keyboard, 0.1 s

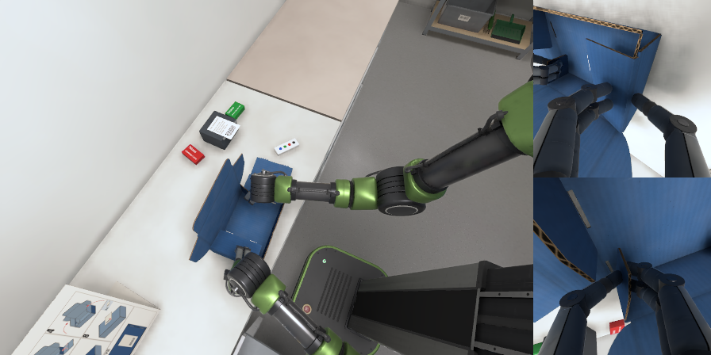R -89 861 329, -40 92 1, -50 -21 -84, 0, tips 0 -7 144, 12 9 146, -12 7 146. L -121 819 101, -15 83 54, -33 47 -82, 24, tips 0 21 146, 12 -22 148, -12 -19 147. Base. Camera 903, -4 91 42, 100 4 0

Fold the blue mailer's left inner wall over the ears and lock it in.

R> a1 r1 L> x15
